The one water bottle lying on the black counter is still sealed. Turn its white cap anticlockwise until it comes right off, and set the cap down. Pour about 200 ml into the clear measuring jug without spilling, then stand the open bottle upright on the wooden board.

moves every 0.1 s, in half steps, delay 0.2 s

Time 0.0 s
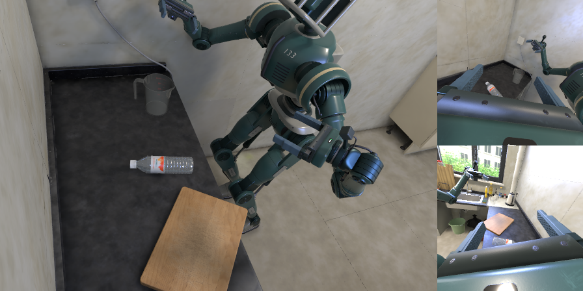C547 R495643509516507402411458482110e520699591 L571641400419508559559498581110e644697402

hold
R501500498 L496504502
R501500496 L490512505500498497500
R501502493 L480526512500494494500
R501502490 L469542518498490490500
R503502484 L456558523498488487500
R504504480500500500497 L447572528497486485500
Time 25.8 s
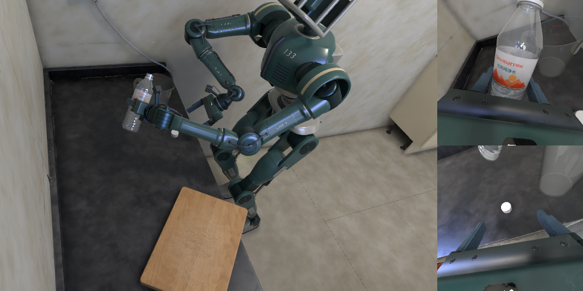C547 R517738493427566481474499597109e510673554 L463720486449545573582550527064e565704443

L502496504492500504500
L502494507486500507500
L504490508482500509500
L504490511475500511500
L502488513471500512500
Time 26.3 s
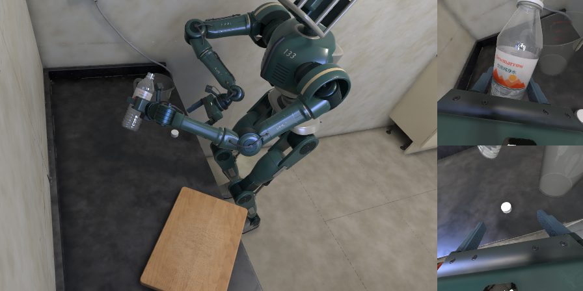C547 R517738492427566481474499597109e510673554 L464719488447549569580555522064e566704442

L502486510470500514500
L502486507470500514500
L500486503471500512500
L498486499472500511500
L500486494475500511500
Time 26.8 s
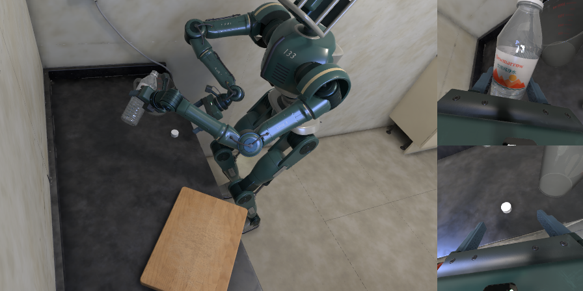C547 R517738492427566481474499597109e510673554 L464716490441560554573568505064e565702439

L498486493475500511500
L498488493478500507500
L498488496481500507500
L500490494482500509500
L500492494482500509500
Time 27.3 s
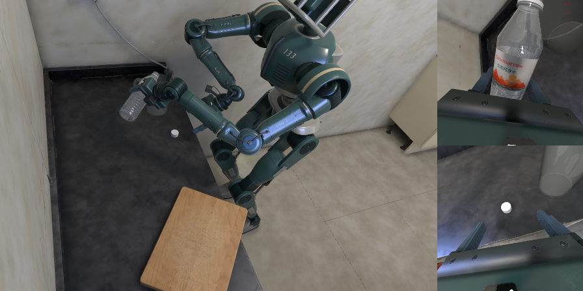C547 R517738492427566481474499597109e510673554 L463713489436565541568573491064e564699438

L498492496484500507500
L498492496485500505500
L500492497488500505500
L501492498489500504500
L501496498492500504500
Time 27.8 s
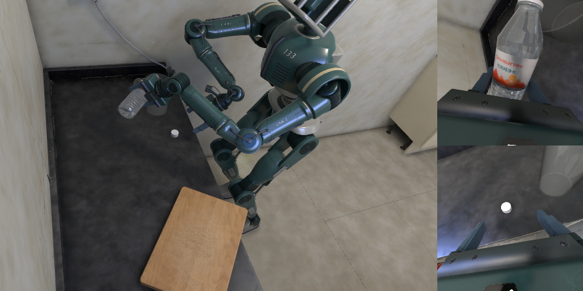C547 R517738492427566481474499597109e510673554 L463711487432566531563575479064e563697437

L500496500493500505500
L501498498496500502500
hold
L500496500
hold
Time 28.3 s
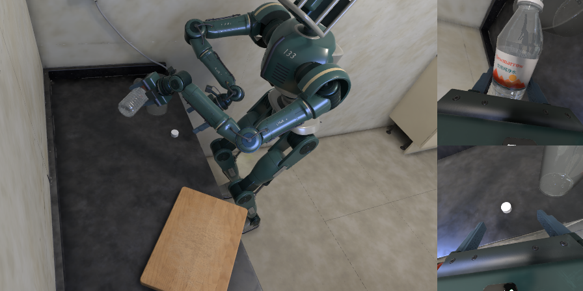C547 R517738492427566481474499597109e510673554 L463711487430566527562575475064e563697436

L500498500
hold
hold
hold
hold
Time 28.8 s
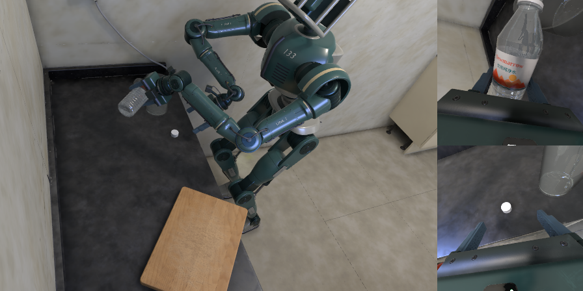C547 R517738492427566481474499597109e510673554 L463711487430567527562575475064e563696437

hold
hold
hold
hold
hold
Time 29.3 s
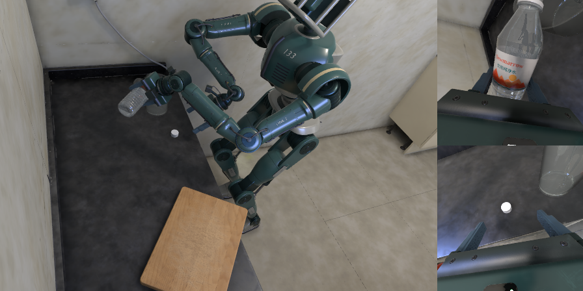C547 R517738492427566481474499597109e510673554 L463711487430567527562575475064e563696436

hold
hold
hold
hold
L500496500499500502500
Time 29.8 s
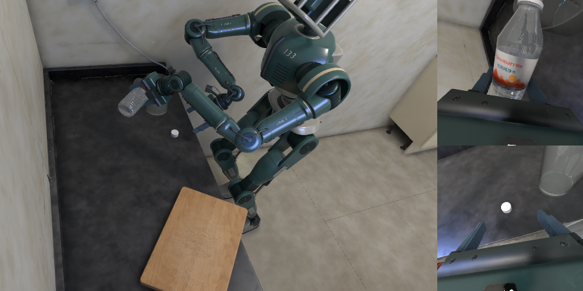C547 R517738492427566481474499597109e510673554 L463711487430567527562575475064e563696436

L500494500497500503500
L500494500496500502500
hold
L500498500499500502500
Le502506504
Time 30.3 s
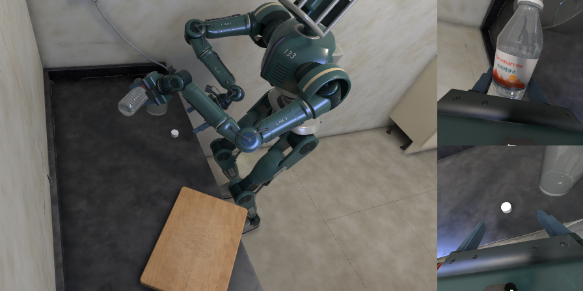C547 R517738492427566481474499597109e510673554 L462710487430566526561575474064e562696436

hold
L502496501499500502500
hold
hold
L501498498498500499500
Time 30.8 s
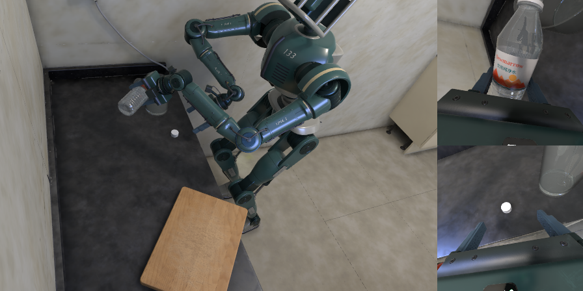C547 R517738492427566481474499597109e510673554 L463710487429566525560575473064e563697437

hold
L500498500499500502500
hold
L500498500
hold
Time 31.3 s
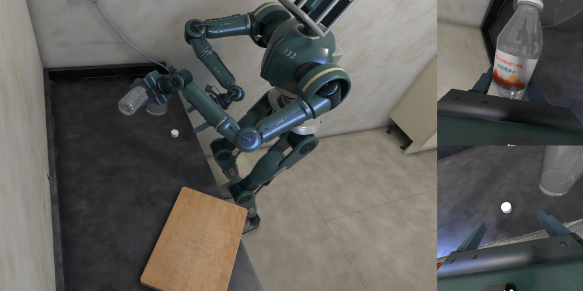C547 R517738492427566481474499597109e510673554 L463710487429566524560575472064e563697437

L500498500497500500500
hold
hold
hold
hold
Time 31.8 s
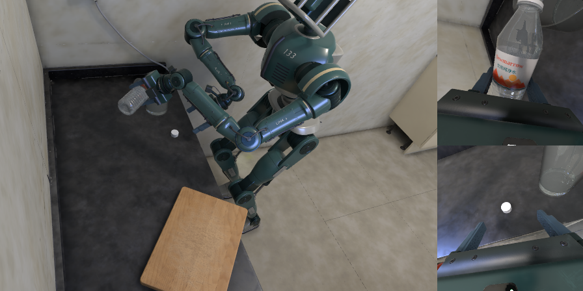C547 R517738492427566481474499597109e510673554 L462710487429566523560575471064e562696437

hold
hold
hold
hold
hold
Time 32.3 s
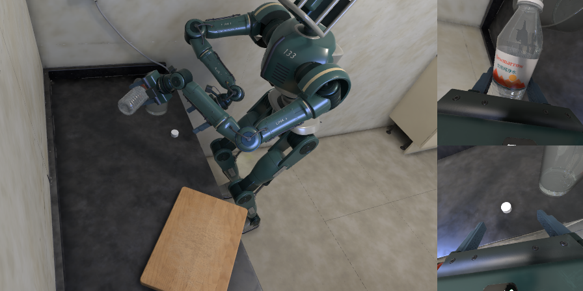C547 R517738492427566481474499597109e510673554 L462710487429566524560575471064e562696437

hold
hold
L501498498499500502500
L503498500496500502500
L503498500496500502500
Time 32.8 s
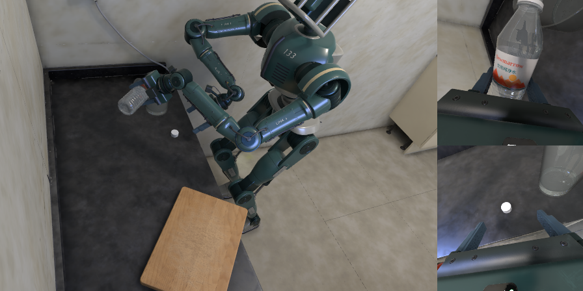C547 R517738492427566481474499597109e510673554 L463710487429566523560575471064e562696437

L500496500
L498496499497500500500
hold
L502498501499500502500
hold
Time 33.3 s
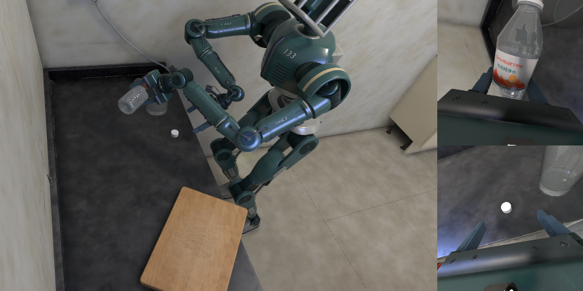C547 R517738492427566481474499597109e510673554 L463709487428566521559574469064e562696437

hold
L500498500
L500498500497500500500
hold
L502500501503500500500
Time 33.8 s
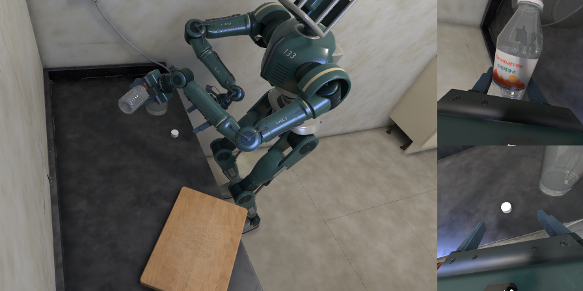C547 R517738492427566481474499597109e510673554 L463709487428566521559574468064e562696437

L502502501508500496500
L502506501514500493500
L500510503519500493500
L500512503522500493500
L502510501522500493500
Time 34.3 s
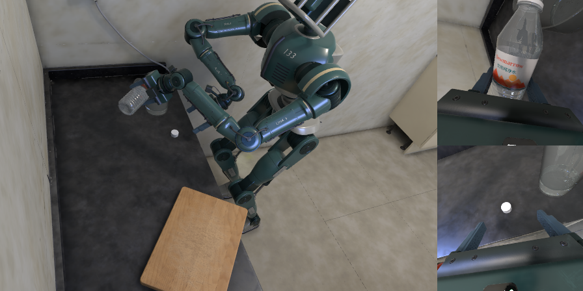C547 R517738492427566481474499597109e510673554 L463711487430566527561575475064e563697437

L503512503521500491500
L502512501523500491500
L500512503523500491500
L500512500523500491500
L500512497523500491500
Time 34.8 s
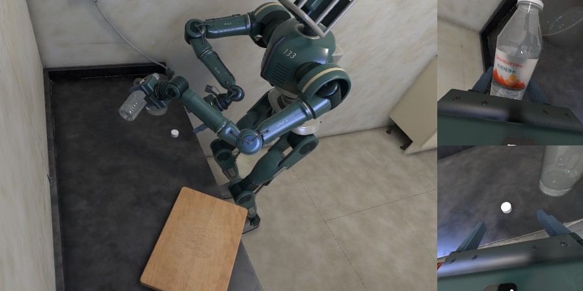C547 R517738492427566481474499597109e510673554 L463714488435565541568573491064e564699437

L496514492525500489500
L493514486528500489500
L494514482530500489500
L497514476530500489500
L500514469530498489500
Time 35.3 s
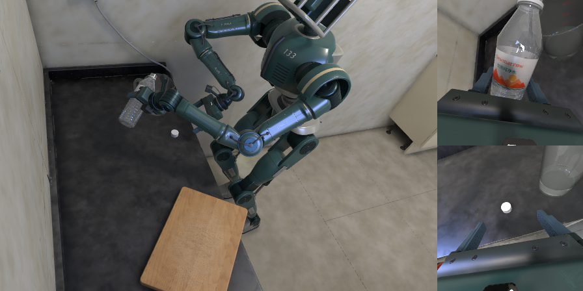C547 R517738492427566481474499597109e510673554 L462717486441559555574567507064e565701438

L512508455530496489500
L525504440532496490500e528524482
L540496429529494493500
L550494419526492494500
L553488419522492495500
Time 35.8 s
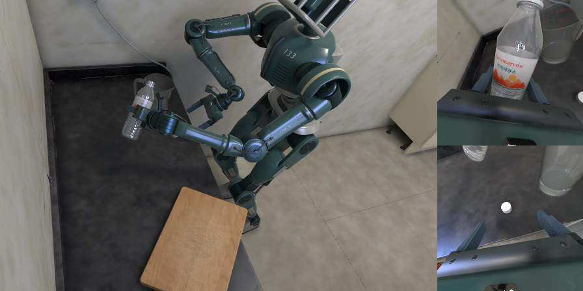C547 R517738492427566481474499597109e510673554 L466720474444546569579554528064e569705436

L555488420520492496500
L555486420520492496500
L555486420521492497500
L554488418521492497500e553514474
L554488418520492496500e551512477
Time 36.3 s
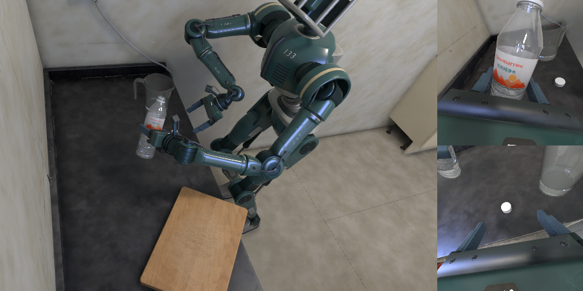C547 R517738492427566481474499597109e510673554 L482716450440532573578542546064e588712423

L555488420520492496500
L555486420520492498500
L553486419520492498500
L554488418521492497500
L554488418522492495500
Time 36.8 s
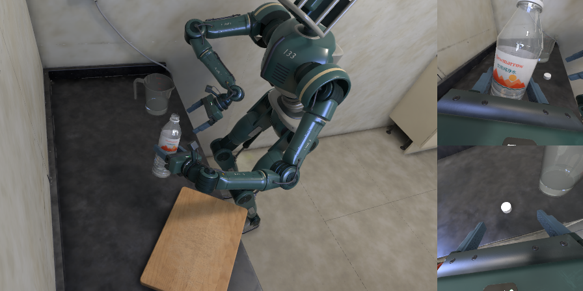C547 R517738492427566481474499597109e510673554 L497713428434520573575530559064e601714417

L553488419520490496500
L553488419518490497500
L555488420520492496500
L553488419521492497500
L553490419521492497500
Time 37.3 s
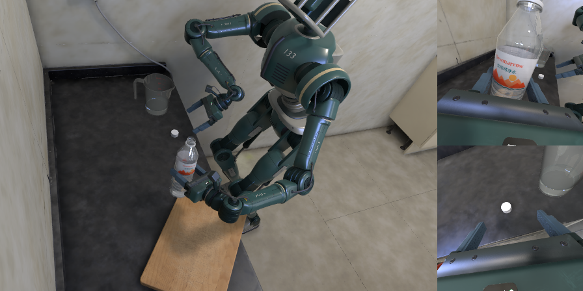C547 R517738492427566481474499597109e510673554 L512710406429509569570514570064e612712411

L549502426518492497500
L540520437515494497500
L526540457511496499500
L514550475506496500500
L505542491
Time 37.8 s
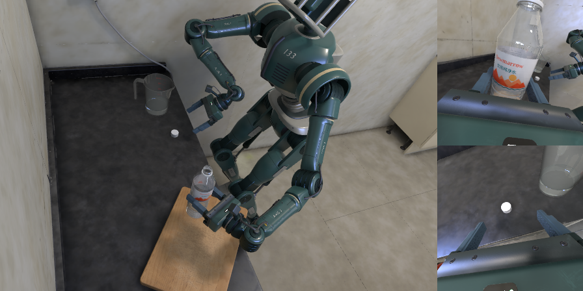C547 R517738492427566481474499597109e510673554 L524713387424500566566501576064e615709408

L501530498
L500514500
hold
L500500500501500498500
hold
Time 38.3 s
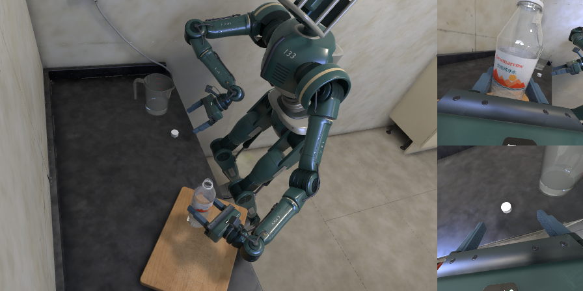C547 R517738492427566481474499597109e510673554 L525720386424500565565501576064e614710408

hold
L500500500
L500504500
L500508500
L500510500
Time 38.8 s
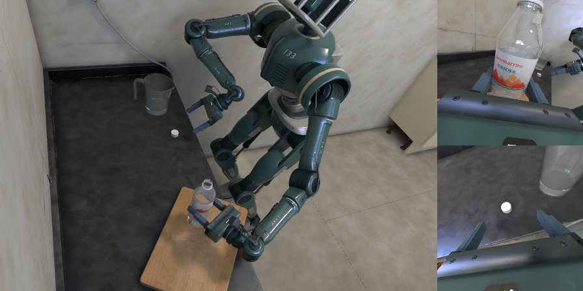C547 R517738492427566481474499597109e510673554 L525720386424500565565500576064e613710408

L499510502
L499512502
L500512500
L500510500
L500500500
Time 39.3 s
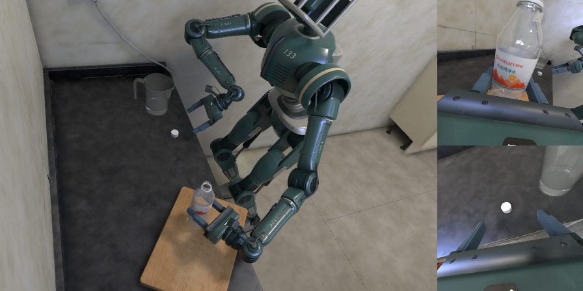C547 R517738493427566481474499597109e510673554 L525723386424500565565500576064e612710409

hold
hold
hold
hold
hold
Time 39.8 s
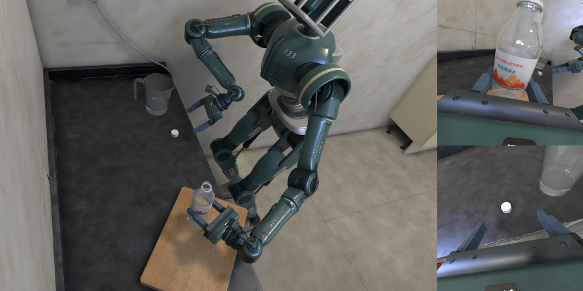C547 R517738493427566481474499597109e510673554 L525723386424500565565500576064e612710409

L500500500500500500522
hold
hold
hold
hold
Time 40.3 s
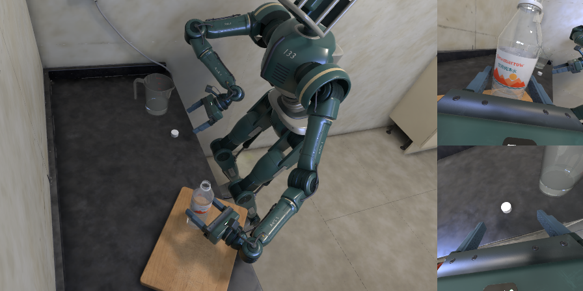C547 R517738492427566481474499597109e510673554 L525723386424500565565500576085e612710409

hold
L504498498500500500504
L511498491
L522494480500500500510
L538490467
